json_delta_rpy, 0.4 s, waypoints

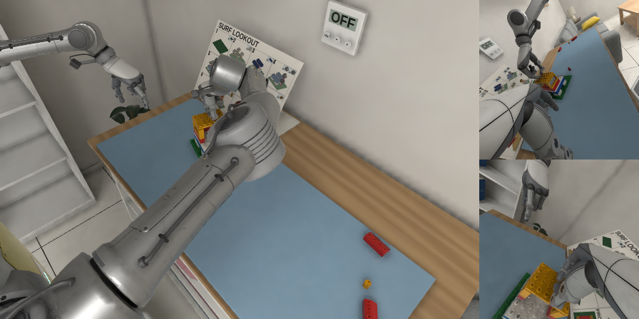R 718 147 945, 0 0 -100, 40 92 0, 0, tips 18 40 122, 19 61 123, 6 47 80, -11 44 71. L 593 376 945, 0 0 -100, -41 91 0, 52, tips 11 -4 134, 16 -97 135, 7 -47 80, -11 -43 71. Base. Camera 182 -453 1585, 51 46 -73, 66 -75 0

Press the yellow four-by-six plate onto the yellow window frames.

{"right": {"position": {"x": 0.0, "y": 0.0, "z": -22.0}, "rotation": {"roll": -0.1, "pitch": 0.0, "yaw": 0.1}, "grip": 0.01, "thumb": {"thumb_x": 0.4, "thumb_y": 4.7, "thumb_z": 0.5}, "index": {"index_x": 0.4, "index_y": -4.7, "index_z": 0.6}, "middle": {"middle_x": 0.1, "middle_y": 0.0, "middle_z": 0.8}, "ring": {"ring_x": 0.0, "ring_y": -0.5, "ring_z": 0.4}}, "left": {"position": {"x": 0.1, "y": -0.5, "z": 0.2}, "rotation": {"roll": 0.1, "pitch": 0.0, "yaw": -0.2}, "grip": 0.51, "thumb": {"thumb_x": -0.1, "thumb_y": 0.7, "thumb_z": -0.1}, "index": {"index_x": 0.1, "index_y": 0.2, "index_z": -0.1}, "middle": {"middle_x": -0.8, "middle_y": 0.3, "middle_z": -0.6}, "ring": {"ring_x": 0.0, "ring_y": -0.2, "ring_z": -0.3}}, "base": {"forward": 0.0, "left": -0.1, "turn_left": 0.0}}
